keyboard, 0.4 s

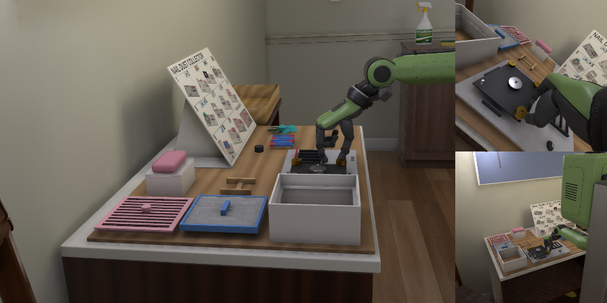R 229 400 1195, 0 100 0, -100 0 6, 10, tips 12 30 124, 15 67 126, 6 43 74, -10 40 65. Base. Camera 1238, -2 30 95, 100 6 0

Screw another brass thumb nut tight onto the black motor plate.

> d6 s11 q2 z6 thumb 2 -2 0
